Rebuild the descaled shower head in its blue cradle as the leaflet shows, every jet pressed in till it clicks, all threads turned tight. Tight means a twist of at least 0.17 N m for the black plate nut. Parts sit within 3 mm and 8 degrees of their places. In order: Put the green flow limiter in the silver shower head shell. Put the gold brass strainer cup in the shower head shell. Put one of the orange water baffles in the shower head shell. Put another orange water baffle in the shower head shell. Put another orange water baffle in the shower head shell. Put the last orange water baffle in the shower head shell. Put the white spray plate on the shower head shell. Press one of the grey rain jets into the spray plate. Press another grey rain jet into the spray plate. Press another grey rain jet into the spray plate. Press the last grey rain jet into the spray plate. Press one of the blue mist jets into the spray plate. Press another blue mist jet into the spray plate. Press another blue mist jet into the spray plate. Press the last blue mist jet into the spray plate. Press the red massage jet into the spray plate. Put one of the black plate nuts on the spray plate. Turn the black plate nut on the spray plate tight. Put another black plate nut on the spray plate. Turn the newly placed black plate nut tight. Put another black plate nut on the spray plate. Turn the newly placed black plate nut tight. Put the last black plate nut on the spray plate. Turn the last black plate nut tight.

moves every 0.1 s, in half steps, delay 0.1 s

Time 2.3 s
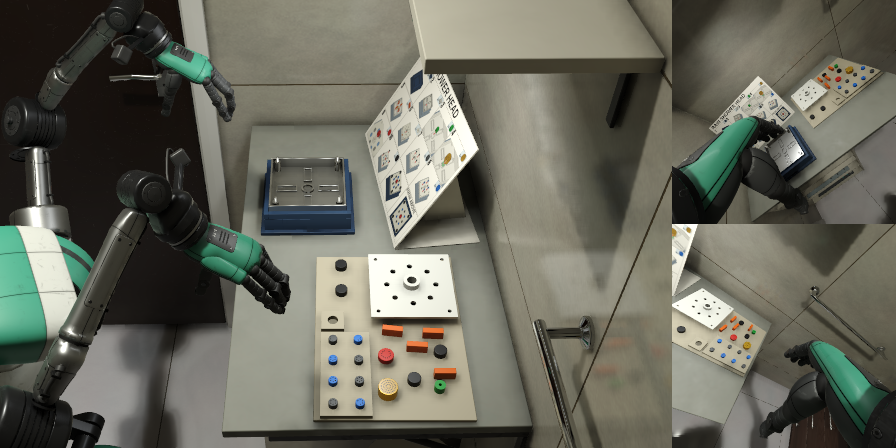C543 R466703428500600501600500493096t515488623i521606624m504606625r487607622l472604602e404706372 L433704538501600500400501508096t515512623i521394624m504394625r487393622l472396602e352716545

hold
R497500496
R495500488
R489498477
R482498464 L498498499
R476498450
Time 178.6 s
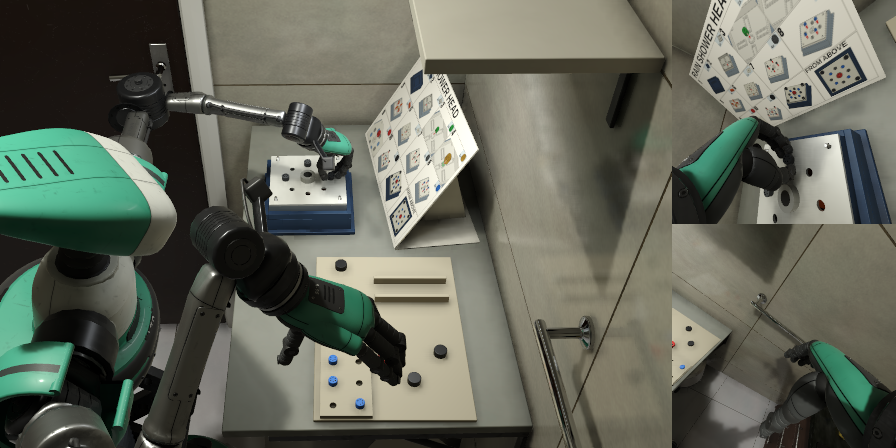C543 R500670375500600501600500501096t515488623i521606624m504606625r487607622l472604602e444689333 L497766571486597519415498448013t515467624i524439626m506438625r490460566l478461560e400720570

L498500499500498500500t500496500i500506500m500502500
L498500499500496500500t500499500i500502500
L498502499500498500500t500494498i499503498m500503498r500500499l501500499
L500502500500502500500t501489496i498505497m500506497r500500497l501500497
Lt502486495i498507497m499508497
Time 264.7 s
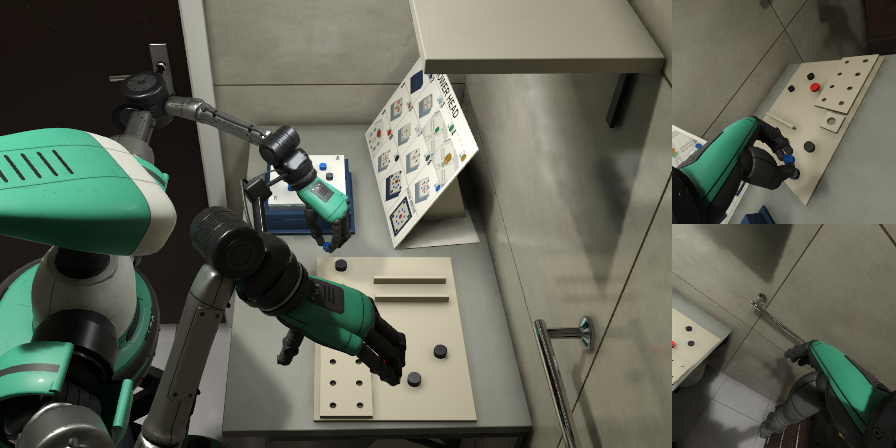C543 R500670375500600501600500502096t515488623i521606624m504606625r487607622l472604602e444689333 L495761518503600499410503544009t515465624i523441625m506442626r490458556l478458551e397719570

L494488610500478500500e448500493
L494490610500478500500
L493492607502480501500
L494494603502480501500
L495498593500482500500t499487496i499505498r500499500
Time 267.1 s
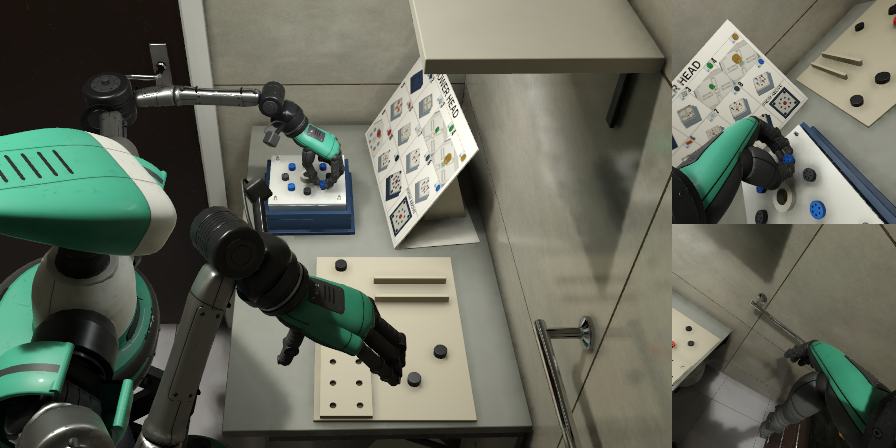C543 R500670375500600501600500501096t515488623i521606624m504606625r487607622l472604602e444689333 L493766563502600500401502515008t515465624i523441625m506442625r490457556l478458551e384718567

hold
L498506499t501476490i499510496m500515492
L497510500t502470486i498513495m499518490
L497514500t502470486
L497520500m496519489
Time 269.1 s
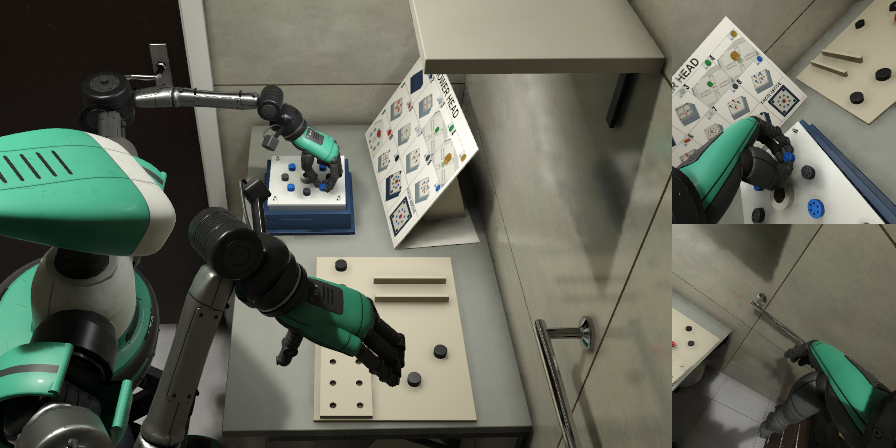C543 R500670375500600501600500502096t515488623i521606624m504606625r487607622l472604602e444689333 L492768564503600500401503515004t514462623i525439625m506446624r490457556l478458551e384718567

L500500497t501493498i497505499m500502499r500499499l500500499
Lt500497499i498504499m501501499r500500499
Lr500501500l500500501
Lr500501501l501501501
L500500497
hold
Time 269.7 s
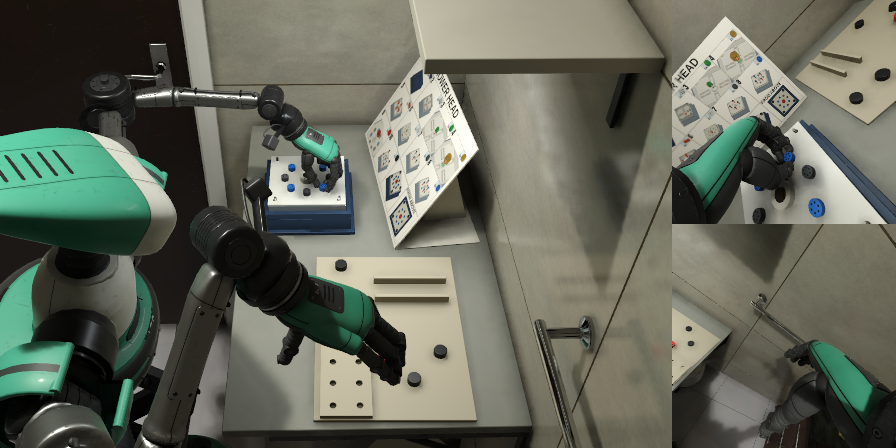C543 R500670375500600501600500501096t515488623i521606624m504606625r487607622l472604602e444689333 L492768563503600500401503515007t515463623i525438626m506445624r490457556l478458551e384718567

Lt500497499i499503499l500500501
Lt500499500i500501500m500501500l500499500
L500500497500502500500t500501500i500499500m500499500
Lt500501500i500499500m500498500
L501500498500500500500t500502500i500498500m500497500
Lt500502500i500497500m500496500l500501500
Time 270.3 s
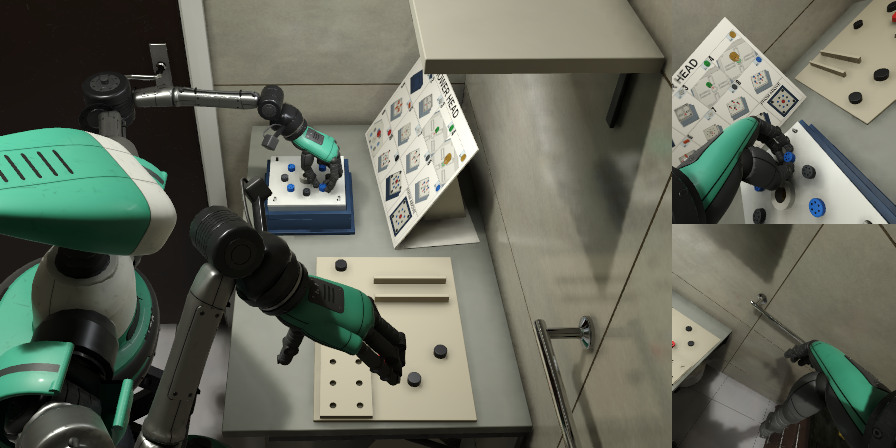C543 R500670375500600501600500502096t515488623i521606624m504606625r487607622l472604602e444689333 L492768563503600500401503516009t515465623i525437625m506445624r490457556l478458551e384718567

L501498498t500504500i500495500m500494501
L500488497t500502500i500495500m500494501
L500476497m501495501
L501478498500498500500i500501500m500498500
L503486497t500502500i499502500m500497500r500502503l501501503
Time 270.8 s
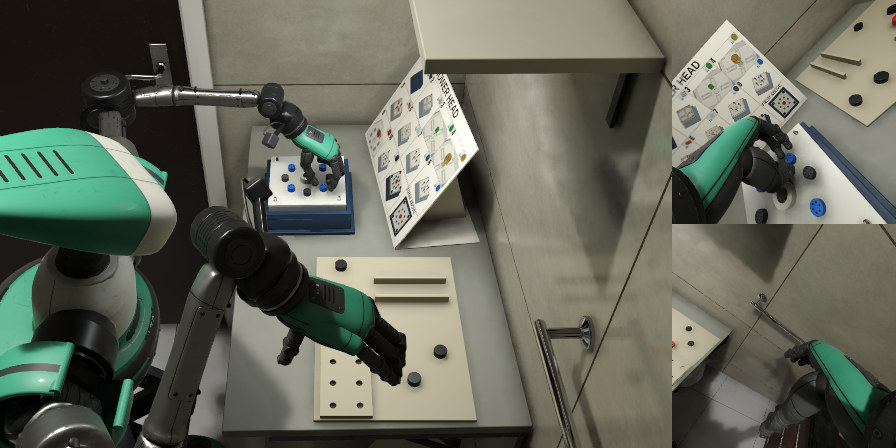C543 R500670375500600501600500501096t515488623i521606624m504606625r487607622l472604602e444689333 L492765563503600500401503515018t515468623i525432625m506438625r490457556l478459551e384718567

Lt500503501i499503500r500503504
Lr500501506l501502504
Li499501500r500500504l501501505
Lr500500502
Lt501497500i499503500m500502501r500500504l500500504
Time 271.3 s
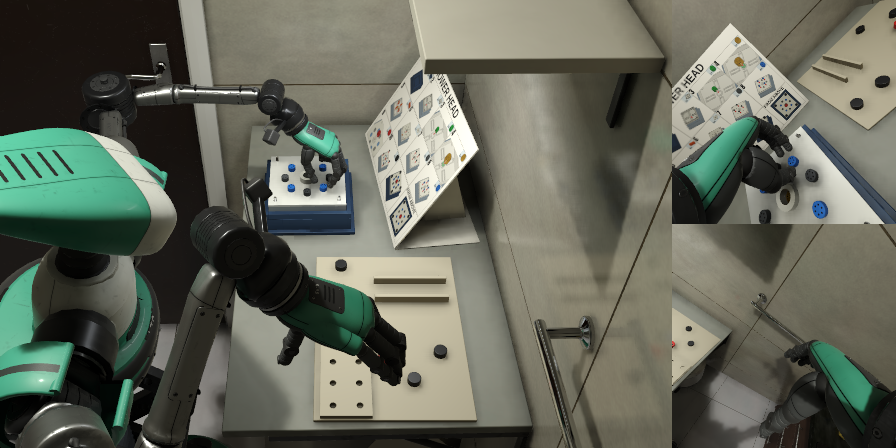C543 R500670375500600501600500501096t515488623i521606624m504606625r487607622l472604602e444689333 L493764562503600500401503515021t514471624i524435625m506435625r490459563l479461557e384718567

L500500500500502500500t501495500i500505500m500504501l500500502
L501502498t500495500i500505500
Lt500495500i500506500m500506500
L501502498t500496500i500506500m500506500
Lt500496500i500506500m500506500
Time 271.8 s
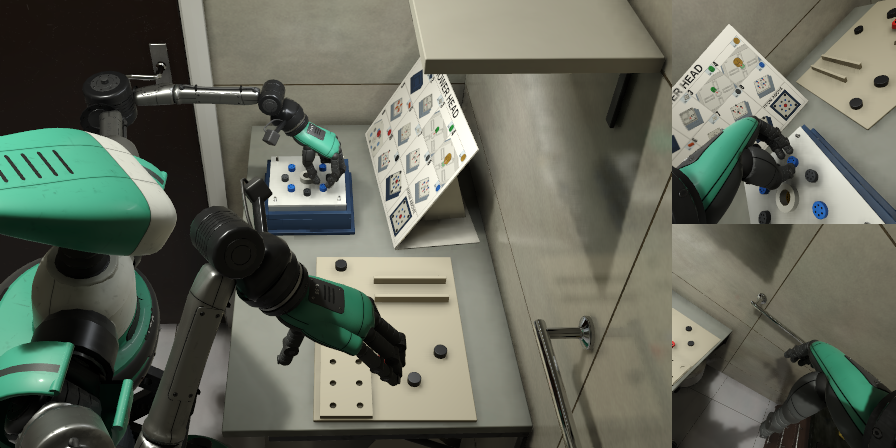C543 R500670375500600501600500502096t515488623i521606624m504606625r487607622l472604602e444689333 L493764562503600500401503516009t515465624i524441626m506441626r490460566l479461560e384718567

Lt500496500i500506500m500506500
L500502500t500496500i500505500m500506500
L500504500500498500500t500495500
L500508500t500498499i500503499m500502499
L499512502t500493498i499504498m500503498r500500498l500500499
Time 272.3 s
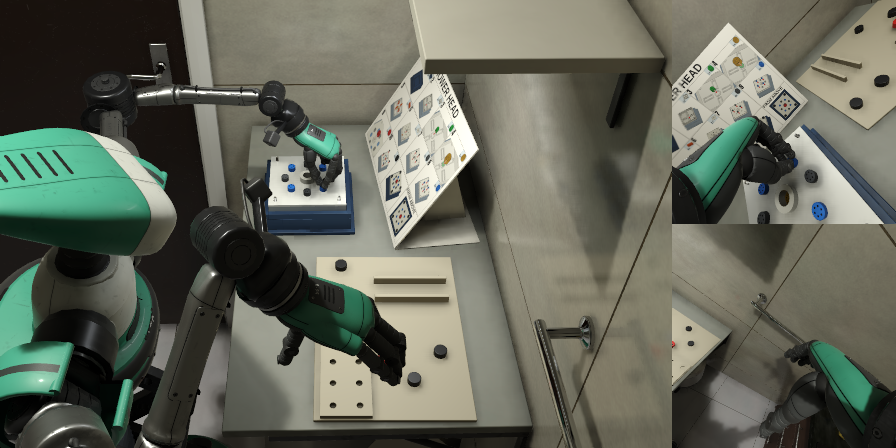C543 R500670375500600501600500501096t515488623i521606624m504606625r487607622l472604602e444689333 L493765562503600500401503515000t515459625i524449626m506449626r490460566l479461560e384717567

L497518503t501490497i498505498m500505498r500500497l501500497
L497524503t501487496i498507498m500506498
L499528504r500500497l501499497
L499530504r500500497l501500497
Lr500500497l500500498
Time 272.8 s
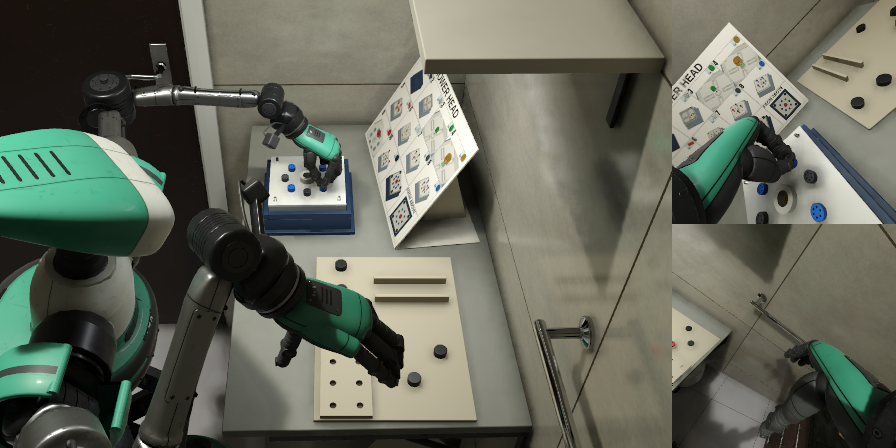C543 R500670374500600501600500501096t515488623i521606624m504606625r487607622l472604602e444689333 L493765562504600500401504515000t515460625i523452625m506452624r490460562l479460556e384717567

Lr500500497l500500498
hold
Lr500499497l500499498
L499528504t501488495i499504498r500500498
L500520503t501495497i500497500m500497500r500500501l501500500
L499512502t500509500i501485502m501484502r500502503l500500503
L500502500t500518500i502477502m501476502r500500505l500501503
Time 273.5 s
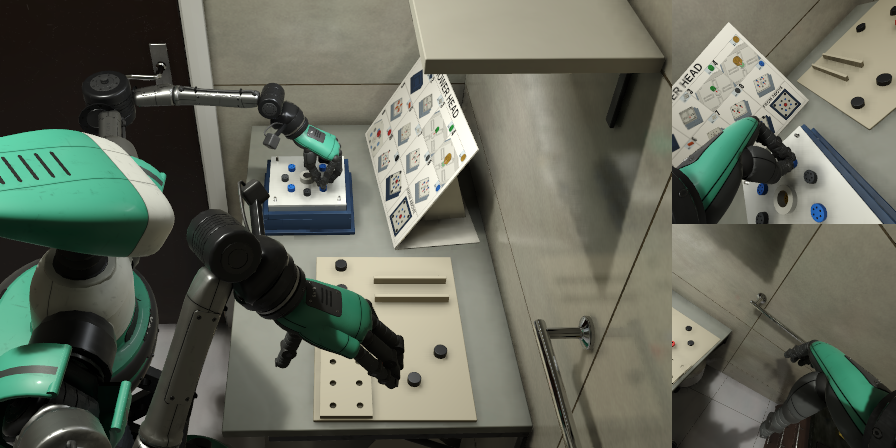C543 R500670374500600501600500501096t515488623i521606624m504606625r487607622l472604602e444689333 L493766562503600500401503515000t515460624i523452625m506451623r491460559l479460553e385717567

L500492500t500521501i501475500m501476502r500500504l500501506
L501482498t500517500i500482498m499484500
L501472496t500506500i499493499m499495500r500500502
L505470478500504500500t500501500i499499500m499500500r500500502
L512474458500510500500t500499500
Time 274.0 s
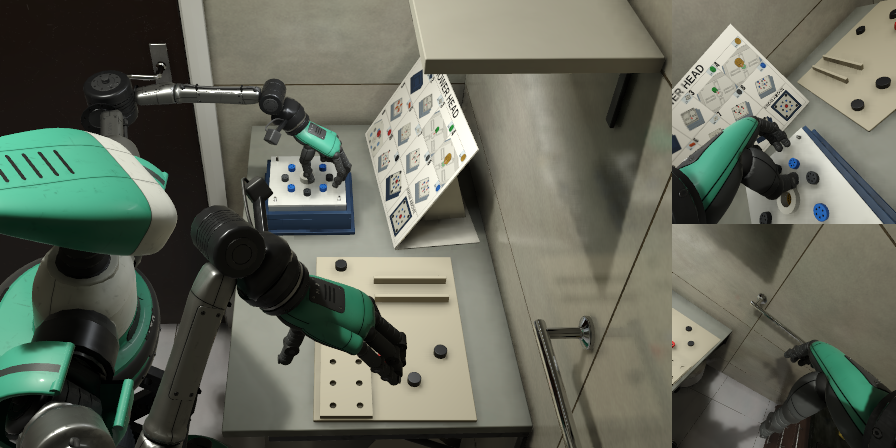C543 R500670375500600501600500502096t515488623i521606624m504606625r487607622l472604602e444689333 L493762562502600500401502515041t515481624i524425625m506425625r491460564l479461559e385717568

L522482434500514500500i500501500r499500502
L526494417500516500500m500501500e538508508
L529500404498518499500e548514509
L531502398498520499500
L531506395500522500500
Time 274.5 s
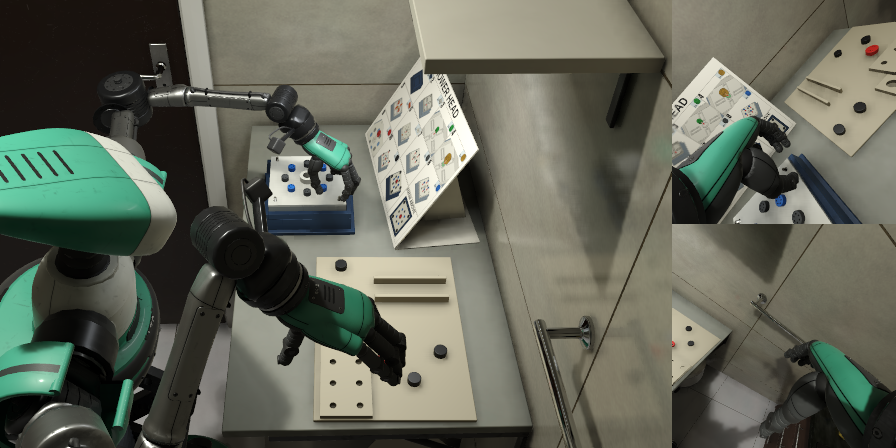C543 R500670375500600501600500501096t515488623i521606624m504606625r487607622l472604602e444688333 L500759541503600499404503529039t515480624i524427625m506427625r490460566l479461560e396719570

L531510395500522500500
L531510395500522500500
L531512395500520500500
L530514397498520499500
L530514397498520499500
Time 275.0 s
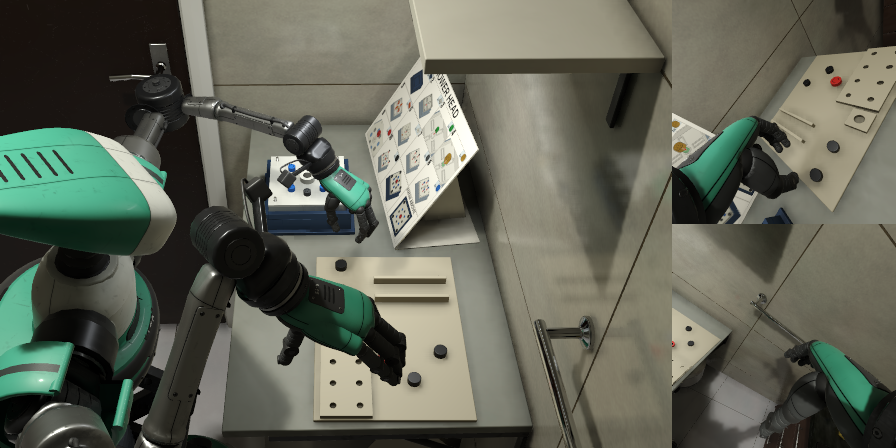C543 R500670375500600501600500501096t515488623i521606624m504606625r487607622l472604602e444689333 L508762513502600499412502547038t515480624i524427625m506427625r490460566l479461560e417722569

L530514397498520499500
L531514395498522499500
L531518395500522500500e588510464
L530520397500520500500
L529520401498518499500
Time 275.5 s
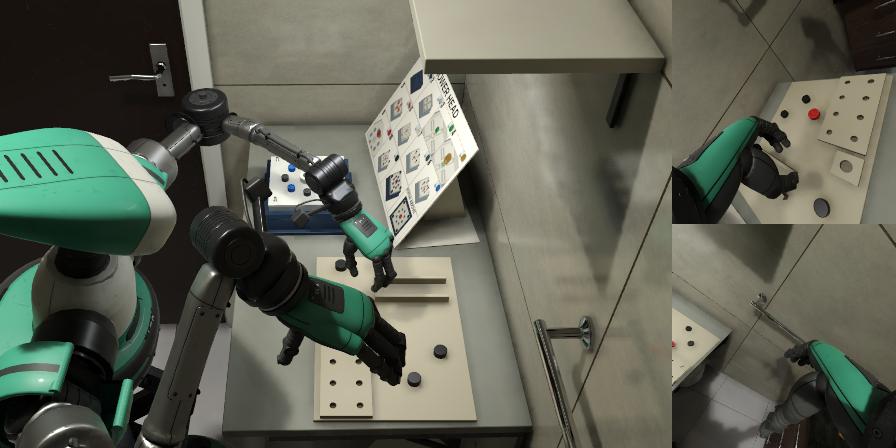C543 R500670375500600500600500501096t515488623i521606624m504606625r487607622l472604602e444689333 L516766485502600499423502564038t515480624i524427625m506427625r490460566l479461560e440725560

L526522407498518499500
L523524417498518499500
L520524430500514497500
L514528449501510498500
L510528467500506500500e522506477
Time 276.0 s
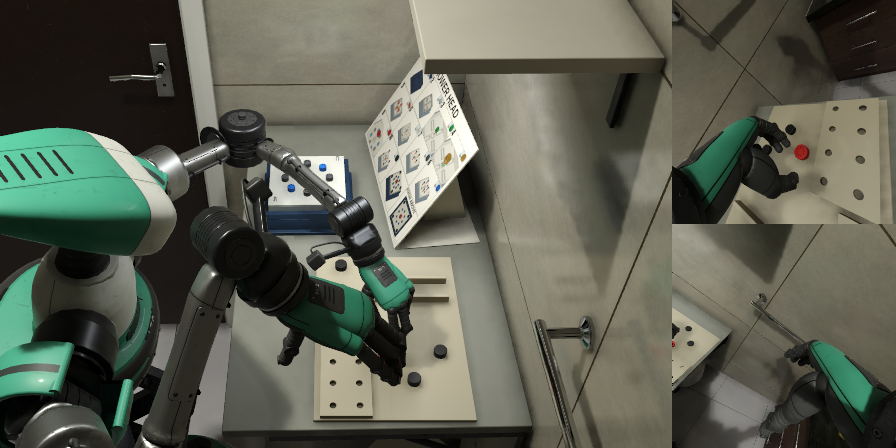C543 R500670375500600501600500501096t515488623i521606624m504606625r487607622l472604602e444689333 L523772463502600498433503574038t515480624i524427625m506427625r490460566l479461560e455730548

L506524484498504499500
L501518496
L497512500
L499504502
hold
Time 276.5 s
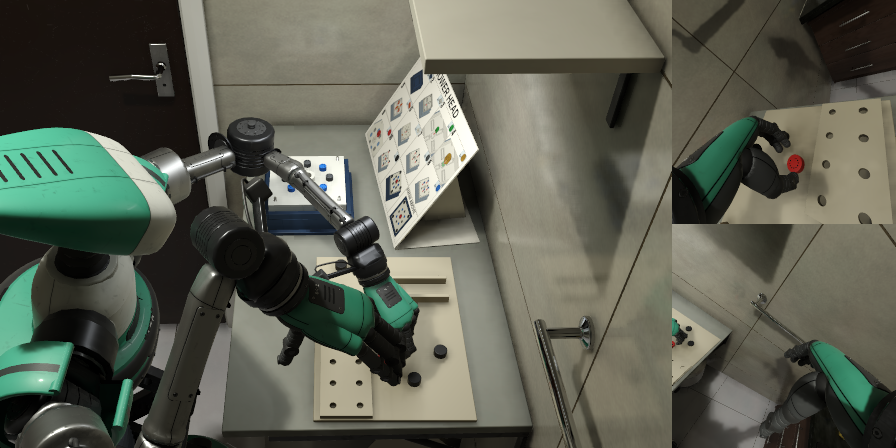C543 R500670375500600501600500502096t515488623i521606624m504606625r487607622l472604602e444688333 L524777460502600498435503576038t515480624i524427625m506427625r490460566l479461560e457731547

hold
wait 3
L500504500
L500510500
L499518502500500503500
L499522502
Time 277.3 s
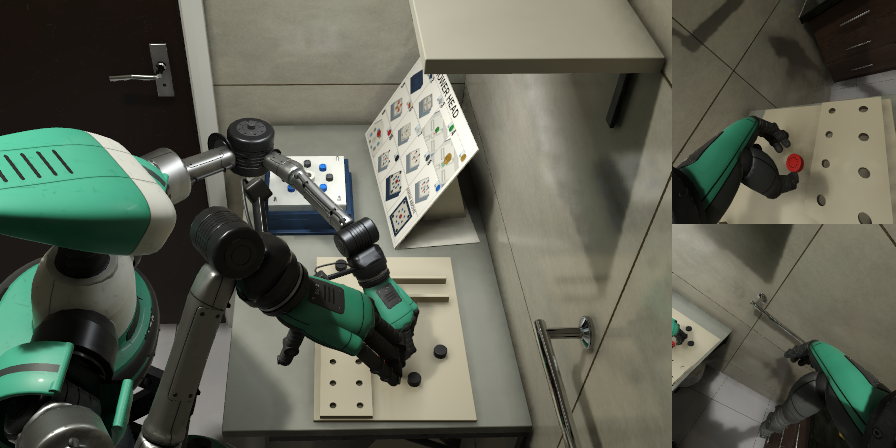C543 R500670375500600501600500501096t515488623i521606624m504606625r487607622l472604602e444688333 L524779460502600498435503576038t515480624i524427625m506427625r490460566l479461560e456731547

L500520500500500500500
L500514500
L500508500
L500504500
hold
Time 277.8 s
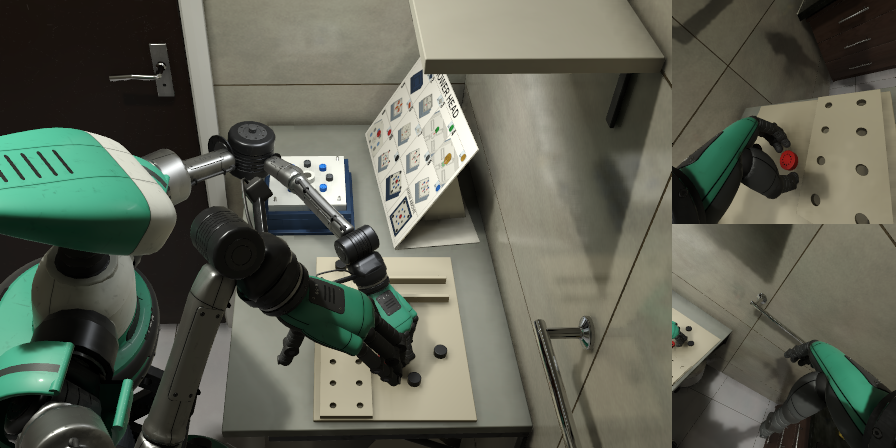C543 R500670375500600501600500501096t515488623i521606624m504606625r487607622l472604602e444688333 L524783460501600498435502576038t515480624i524427625m506427625r490460566l479461560e456733547

hold
hold
Lt500496500i500505500m500505500
L500496500
Lt500496500i500505500m500505500
L500498500500498500500t500496500i500505500m500505500
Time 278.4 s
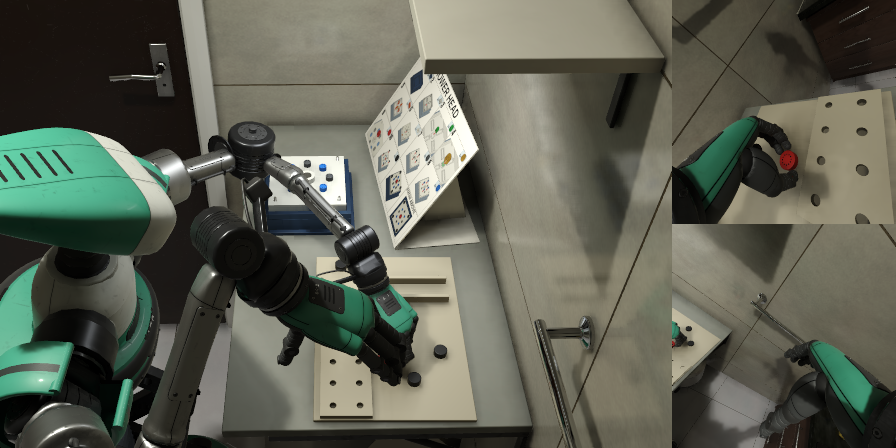C543 R500670375500600501600500501096t515488623i521606624m504606625r487607622l472604602e444688333 L524783460501600498435502576030t515476624i524431625m506432625r490460566l479461560e456733546

L499500502500500500500t500496500i500505500m500505500
L497500500500502500500t500496500i500505500m500505500
L498500499500500500500t500498500i500501500m500501500
L500500500t501492498i499503499m500502498r500499498l500500499
Lt501486496i499505498m500505497r500500497l501500497
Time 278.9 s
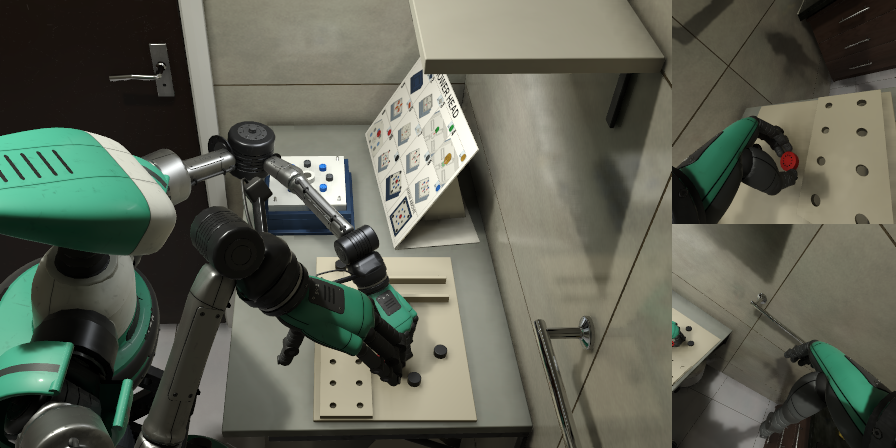C543 R500670375500600501600500502096t515488623i521606624m504606625r487607622l472604602e444688333 L524783460501600498435502576025t515475625i524435626m506435625r490460566l479461559e456733547

L500500500500502500500t501485496i499506498
L500498500i499508498m500507498r500500497l501499497
L500494500500500500500r500500497
L500486500500498500500l500500498
L499476504r500500497l500500498
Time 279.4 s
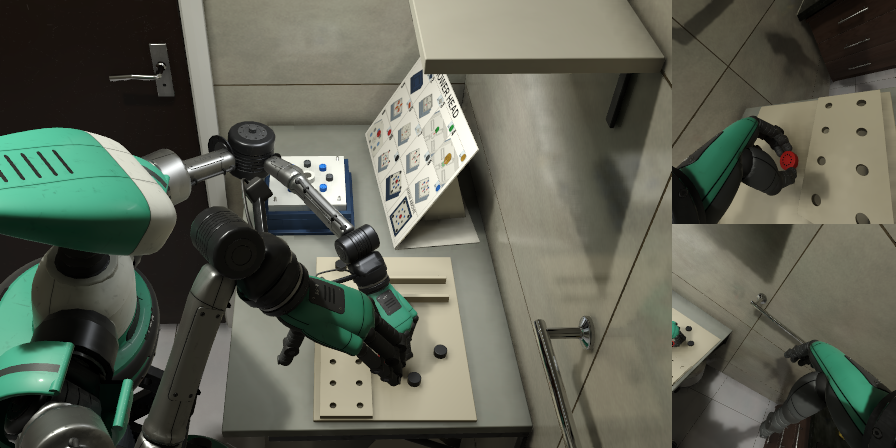C543 R500670375500600501600500501096t515488623i521606624m504606625r487607622l472604602e444689333 L524782460501600498435502576023t515473624i524435625m506435625r490460561l479460555e456732547

L492468519500494500500
L485464537500486500500r500499497l500499498
L479462558500478500500
L474464577500472500500r500499498l500499498
L468470591500468500500e431472554
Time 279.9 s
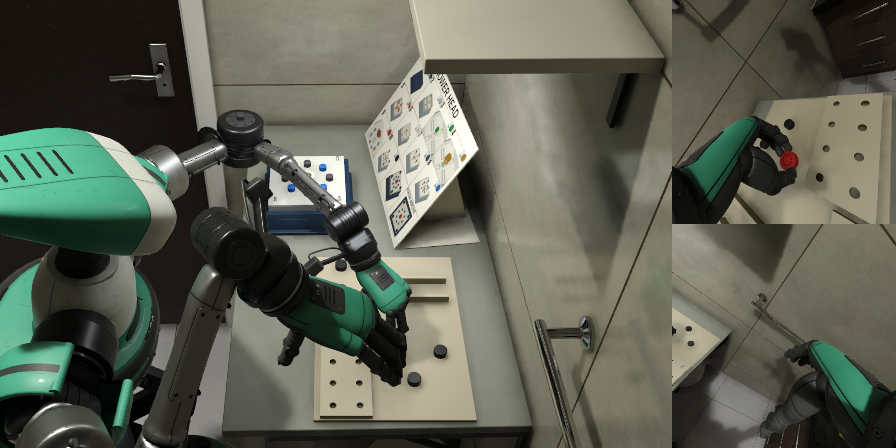C543 R500670375500600501600500502096t515488623i521606624m504606625r487607622l472604602e444689333 L519773472502600498424503565023t515473624i524435625m506435625r490459558l478459552e448729555

L464472598500464500500e422474552
L463472600502462501500t502487497r500499499l500499499e416480547
L463472600502464501500
L463474600502464501500
L462478601502462501500r500498499
